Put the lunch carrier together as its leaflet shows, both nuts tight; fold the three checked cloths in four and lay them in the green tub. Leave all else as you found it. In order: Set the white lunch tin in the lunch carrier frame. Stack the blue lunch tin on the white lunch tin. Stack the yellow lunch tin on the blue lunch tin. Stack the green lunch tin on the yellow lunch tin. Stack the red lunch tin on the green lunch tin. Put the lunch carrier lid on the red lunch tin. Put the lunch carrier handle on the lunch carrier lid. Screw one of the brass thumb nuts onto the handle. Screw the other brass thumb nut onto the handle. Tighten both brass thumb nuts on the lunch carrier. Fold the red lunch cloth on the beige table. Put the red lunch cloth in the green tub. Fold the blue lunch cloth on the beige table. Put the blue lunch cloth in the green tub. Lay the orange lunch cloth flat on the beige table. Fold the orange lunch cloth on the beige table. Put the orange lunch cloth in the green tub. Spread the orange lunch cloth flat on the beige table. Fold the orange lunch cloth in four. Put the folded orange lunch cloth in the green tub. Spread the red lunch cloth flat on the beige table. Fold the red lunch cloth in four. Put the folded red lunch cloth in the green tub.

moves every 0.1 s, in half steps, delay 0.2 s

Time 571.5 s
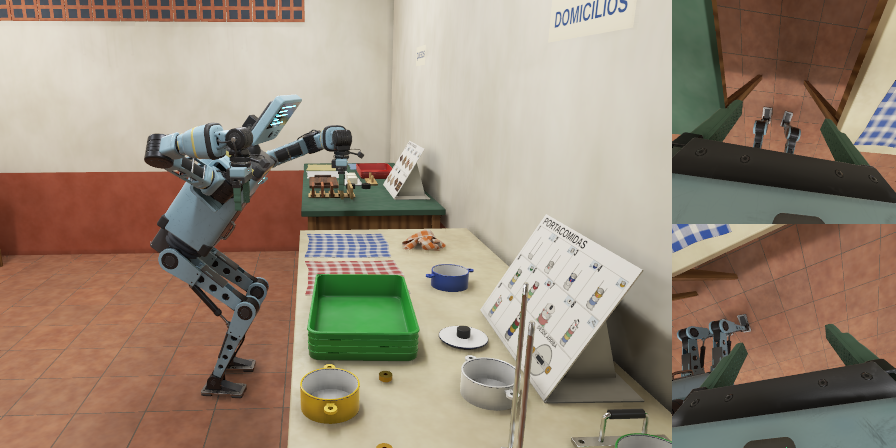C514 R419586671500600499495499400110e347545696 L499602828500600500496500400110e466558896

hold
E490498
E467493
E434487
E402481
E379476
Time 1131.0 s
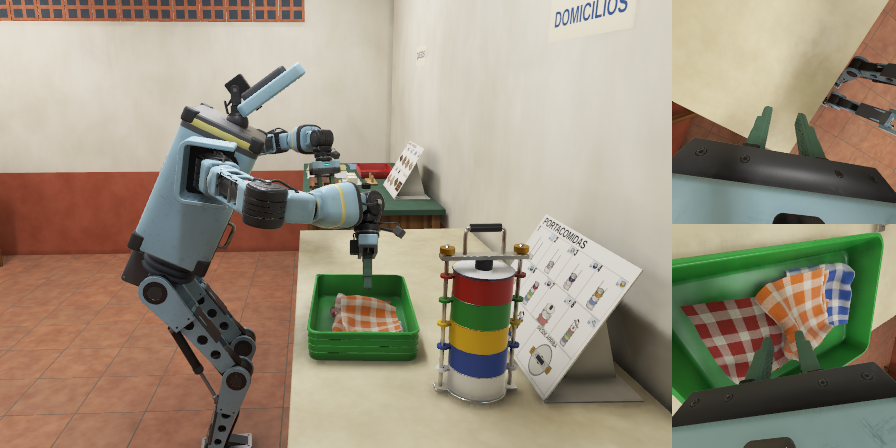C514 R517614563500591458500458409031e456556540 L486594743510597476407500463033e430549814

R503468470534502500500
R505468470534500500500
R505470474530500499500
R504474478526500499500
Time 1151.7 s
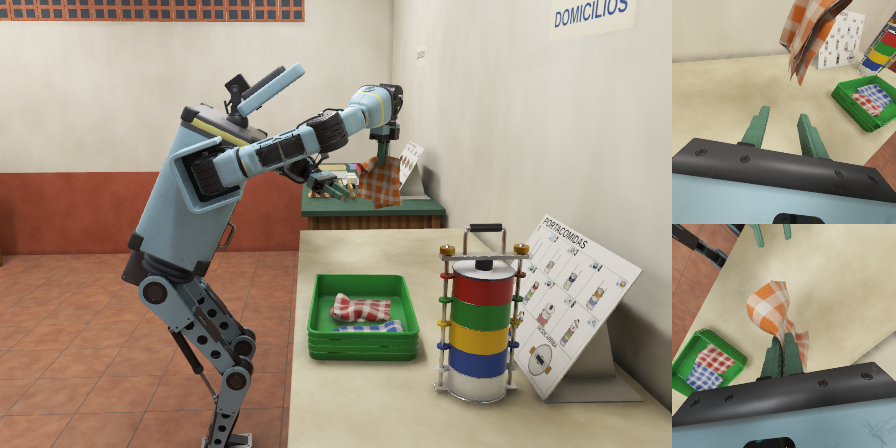C514 R533553674492600505555500583004e491522615 L503584698576541449444500417040e447573801

hold
hold
hold
hold
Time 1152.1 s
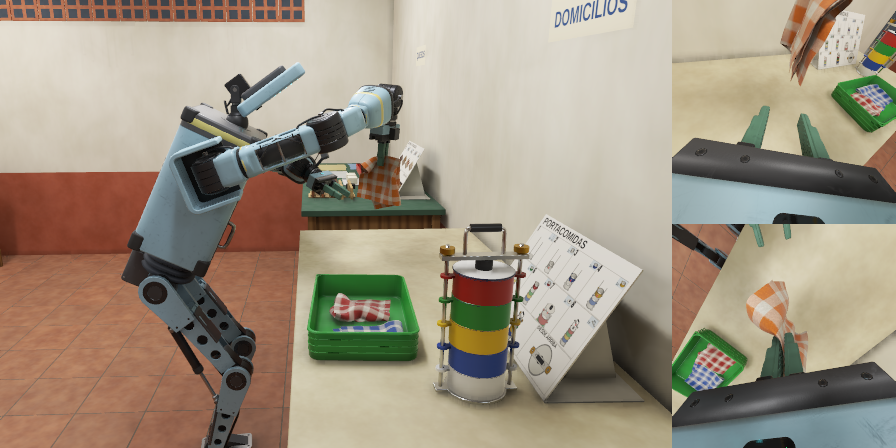C514 R533553674492600505556500583004e491522615 L503584698576541449444500417040e447573801

hold
hold
hold
hold
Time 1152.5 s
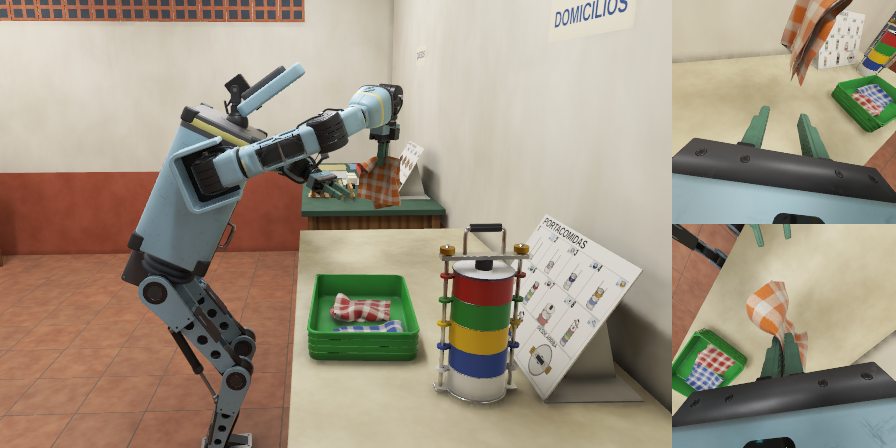C514 R533553674493600505556500583004e491522615 L503584698576541449444500417040e447573801

hold
L502498498
L503496494500500500488
L503494488
L506490483
L508486479e526494479
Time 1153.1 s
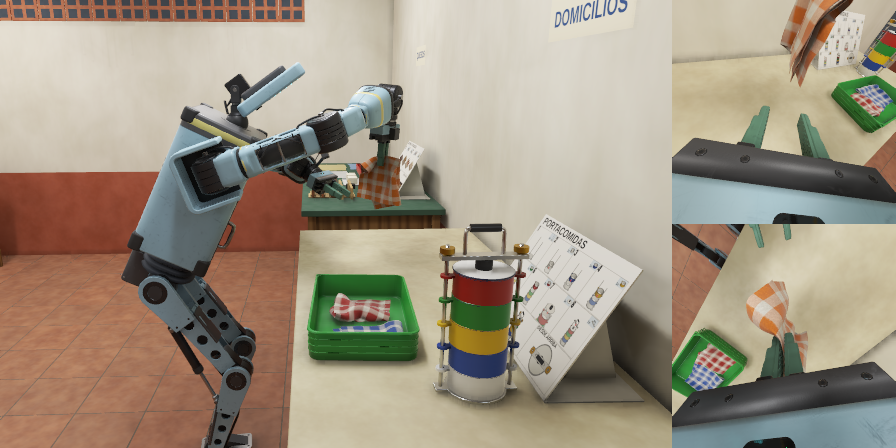C514 R533553674493600505556500583004e491522615 L503584697576541449444500417029e448573799

L508484477e528490479
L509484475e531492475
L507486475e529494475
L506486479
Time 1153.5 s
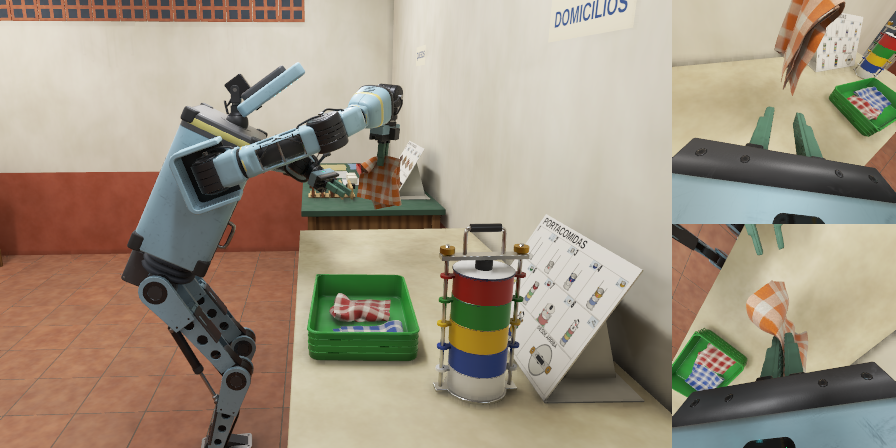C514 R533553674492600505556500583004e491522615 L505581693576541449444500417028e453572796

L506488481
L505492486
L503494492
hold
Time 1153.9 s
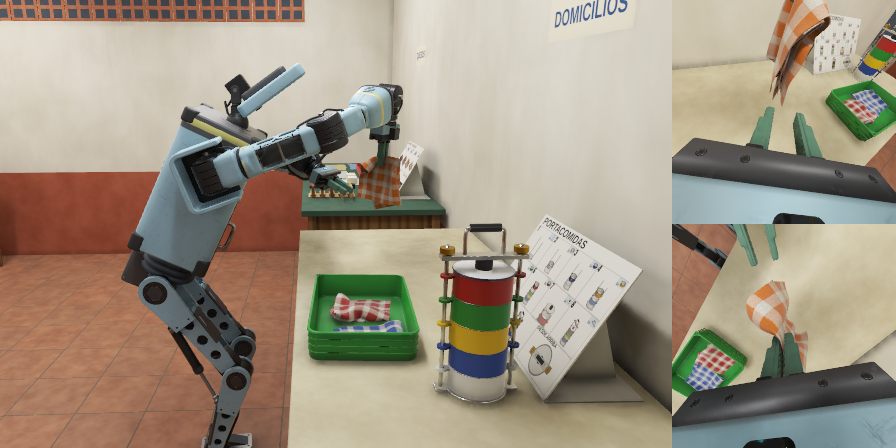C514 R533553674493600505556500583004e491522615 L506578688576541449444500417028e458571791

hold
hold
L502502500498500498500
L502506500496500496503
L504512502493500491500
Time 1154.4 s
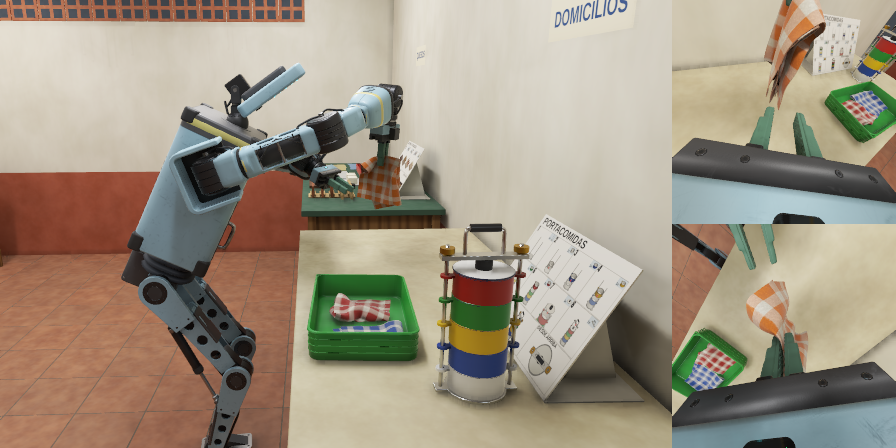C514 R533553674493600505556500583004e491522615 L507578687576541449444500417028e459571790

L506514503491500487500
L506520503490500483500
L506522503486500478500
L506524503486500478500
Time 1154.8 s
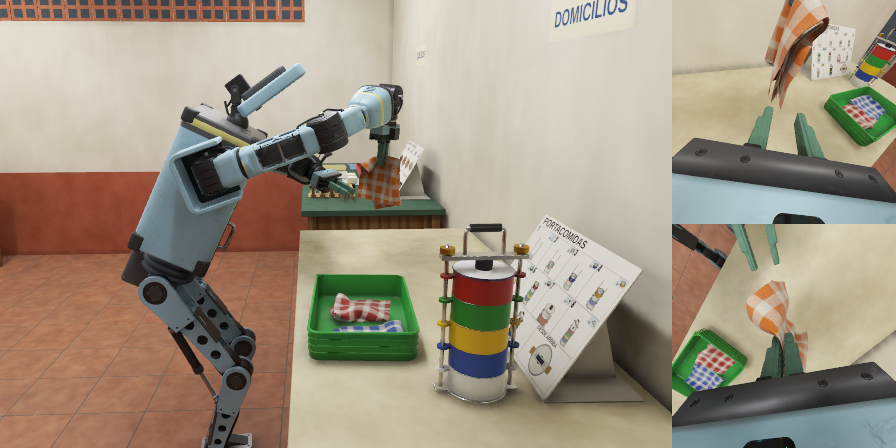C514 R533553674493600505556500583004e491522615 L508580687579532447444500417031e455578792

L506522503486500478500
L508524505486500478500
L506526505484500478500e456552499
L506524505484500478500e454552493
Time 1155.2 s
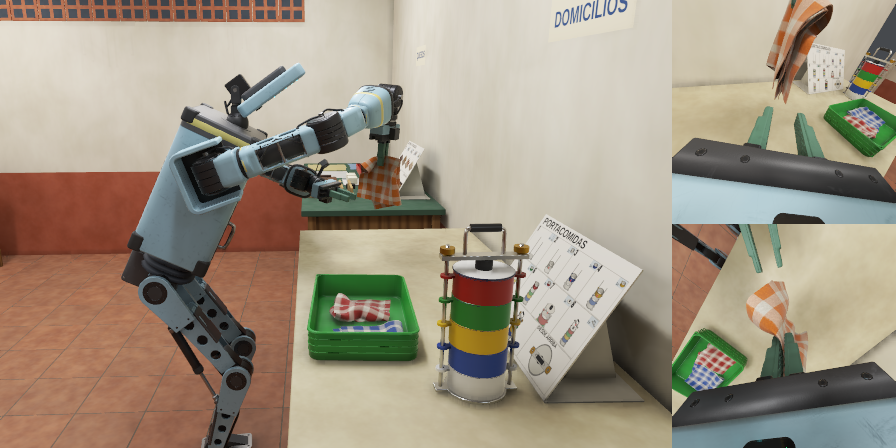C514 R533553674493600505556500583004e491522615 L509585688582513445444500417031e446590793

L506522505486500478500e453556487
L506522503488500481500e456556481
L508518499488500483500e462550478
L513512495490500485500e476538475
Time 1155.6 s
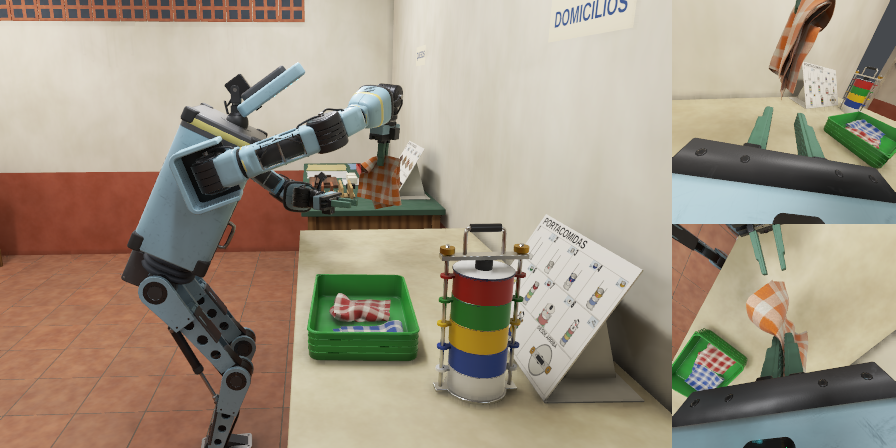C514 R533553674493600505556500583004e491522615 L510590689583496444444500417031e438599791

L517508492495500489500e493526475
L522502486
L526494485498500498500
L528492483
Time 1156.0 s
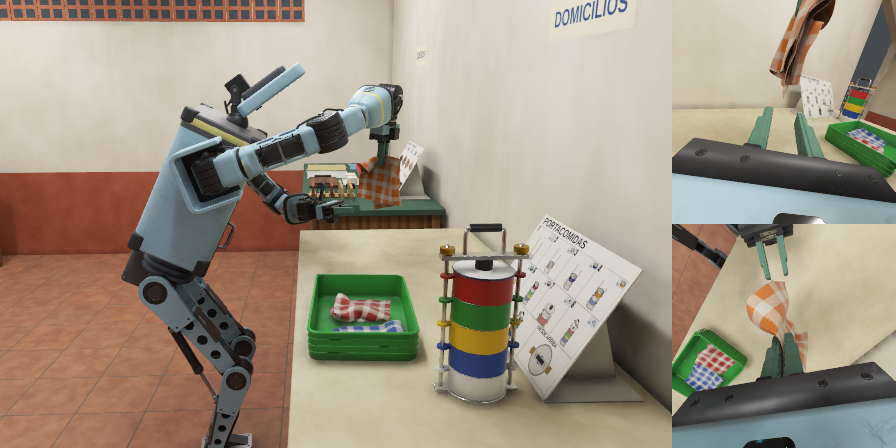C514 R533553674493600505556500583004e491522615 L513593688582484445444500417031e433607787

L528494483
L524496482
L518496486
L513496491
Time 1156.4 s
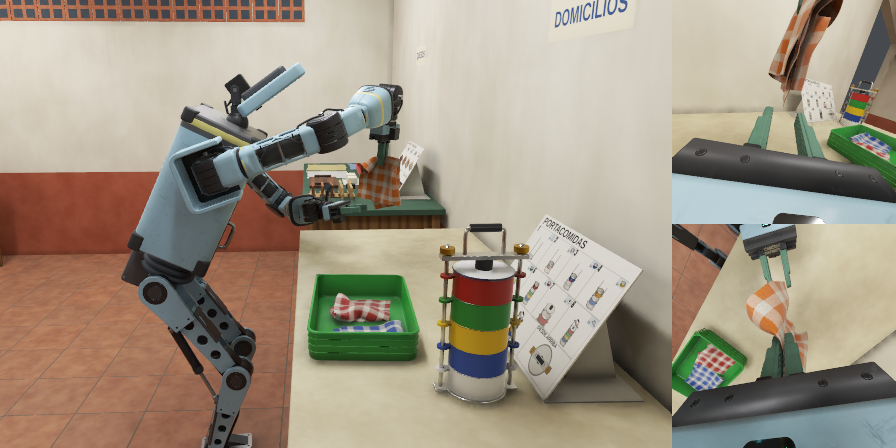C514 R533553674493600505556500583004e491522615 L519592684582482445444500417031e439609781

L509498495
hold
hold
hold
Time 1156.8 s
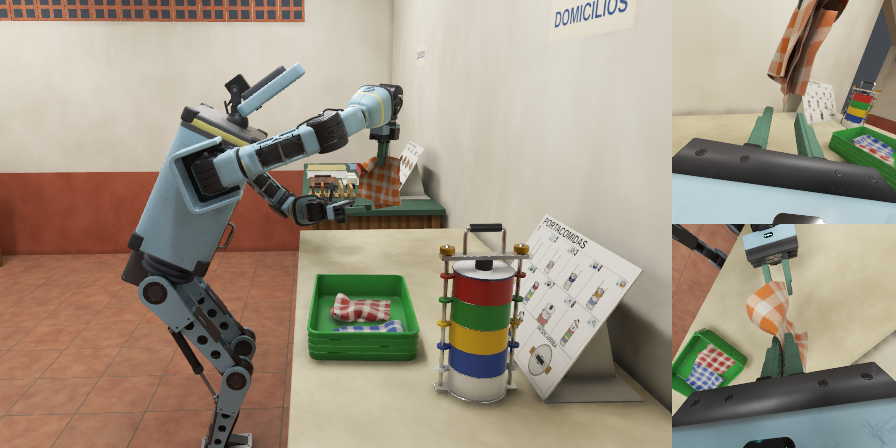C514 R533553674493600505556500583004e491522615 L522591682582483445444500417031e440608779

L507498495500498500495
L515496490
L524496484
L526494481e528490483
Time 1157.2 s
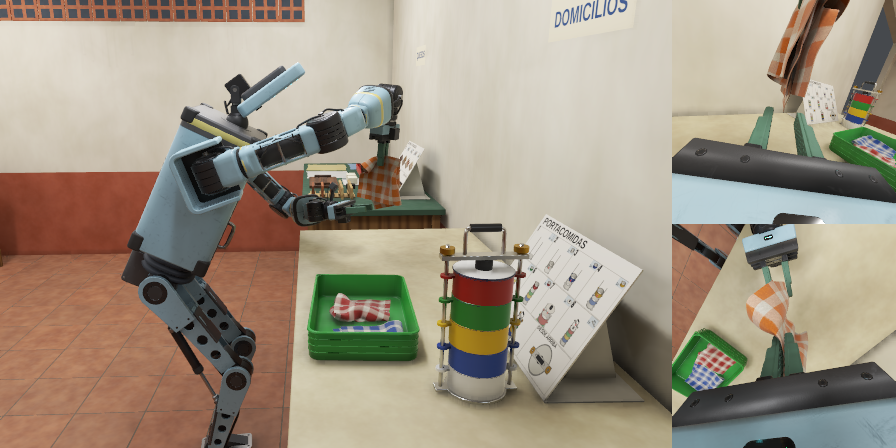C514 R533553674493600505556500583004e491522615 L523591681582482446445500417026e441608779

L528494479
L526494481500500500488
L520496486
L513496491
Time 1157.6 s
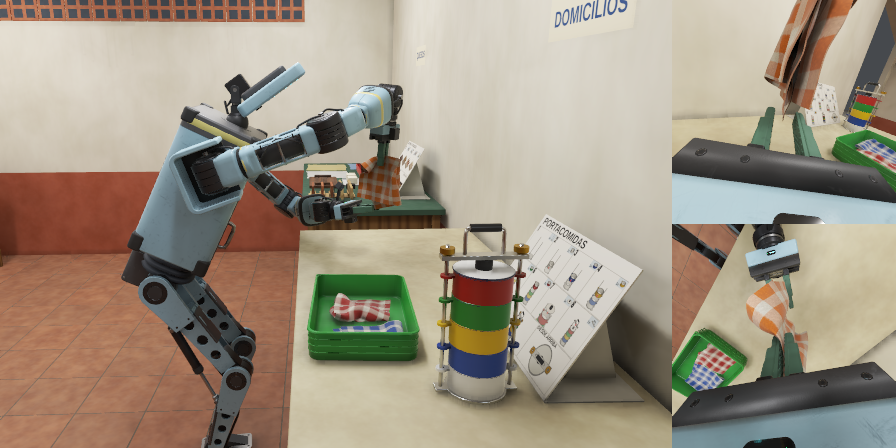C514 R533553674493600505556500583004e491522615 L529590677582482446445500417019e446607775

hold
L502500500
L500500500500500500486
hold
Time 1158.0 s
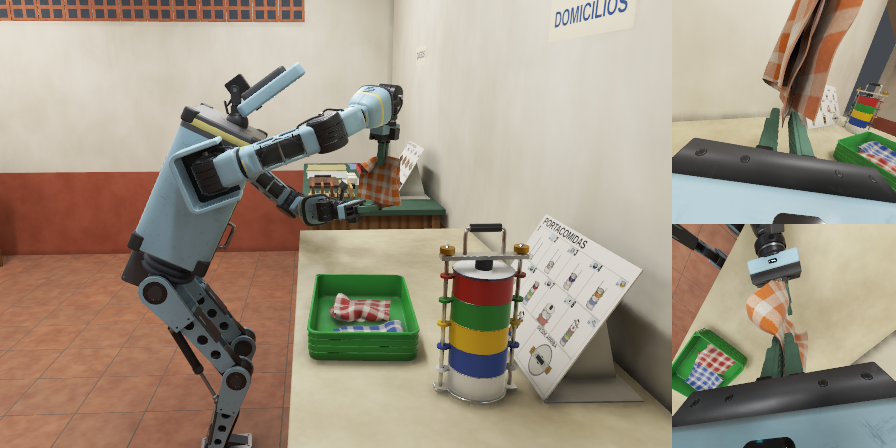C514 R533553674493600505556500583004e491522615 L531589675582482446445500417014e449607772

hold
hold
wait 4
R500500500500502502500 L498496502502502502500
R498498500502504502500 L495492506503502506500
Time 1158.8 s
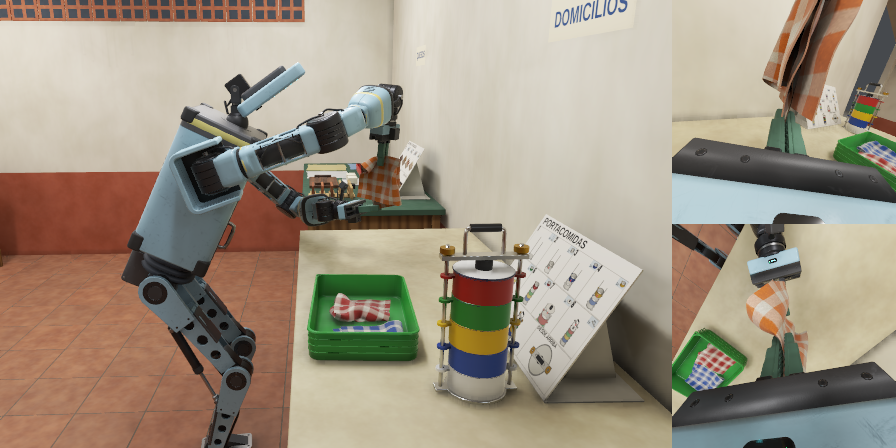C514 R533553674492600505556500583004e491522615 L531589675582482446445500417002e449607772

R496498500506508505500 L491484511507502509500
R494498497507512507500 L486478515509504511500
R494498497509516509500 L482472518512506515500
R494496497511518511500 L480468522514506518500
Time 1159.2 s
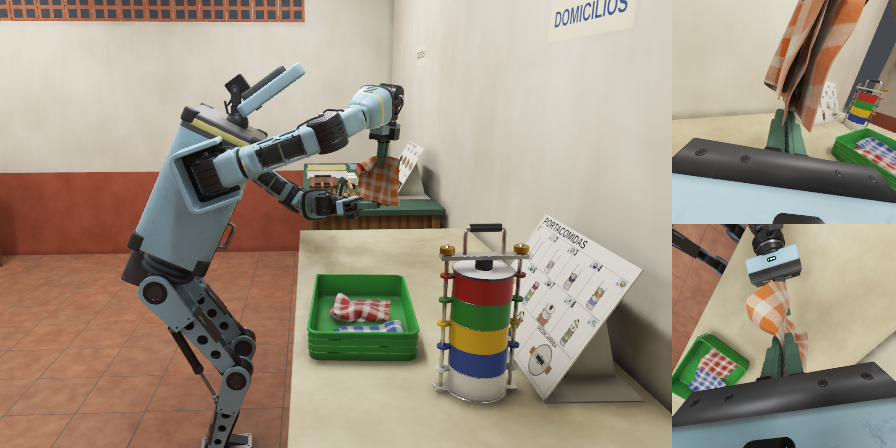C514 R532553674489599508560500580004e491523613 L529586677582490443443501418002e452599778

R492496497511518511500 L480468522514506518500
R492498497511520511500 L480468522514506520500
R492498497511520511500e501504474 L478468522514506520500e514404542
R494496497511518511500 L478468522514508520500
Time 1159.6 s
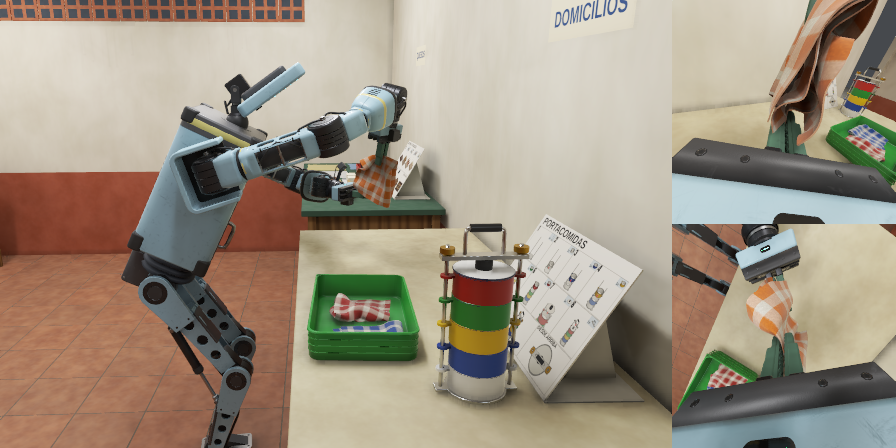C514 R530552673483597518571499570004e492525609 L525579682580507440440501420002e456582788

R494494497511518509500 L477468524514508518500
R492496497511520509500 L477468524514506518500
R492496497511518511500 L480466520516506520500
R494498499511518509500 L484466518518508520500
